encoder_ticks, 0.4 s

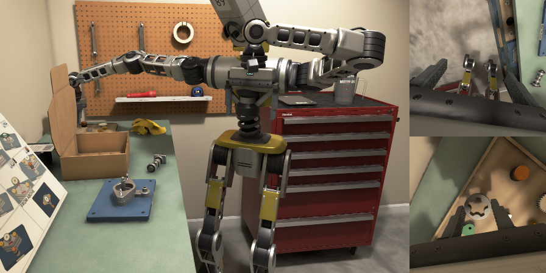R joints 59 101 -96 41 -66 62 -141, 107 -820 60, -4 -21 -98, -98 20 0, 49. L joints 114 32 -91 102 -68 97 -109, 402 102 267, 0 0 -100, 0 -100 0, 110. Torso joints 423. Base. Camera 1230 305 472, -88 -36 -31, -38 93 1
2721,3198,956,2516,1301,2755,442,49,3346,2417,1008,3208,1278,3152,804,110,423,0,0,2048

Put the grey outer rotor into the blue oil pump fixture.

2701,3387,1142,2860,1144,2840,599,43,3346,2418,1008,3208,1278,3152,804,110,423,0,0,2048
